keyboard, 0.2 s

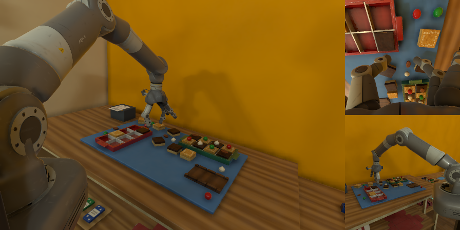R -61 350 912, 2 100 2, 67 -3 74, 58, tips 0 -42 176, 30 125 157, 0 40 178, -30 123 159. Base. Camera 437, 3 32 95, 100 -9 0

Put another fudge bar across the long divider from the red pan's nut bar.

> d46 w10 e5
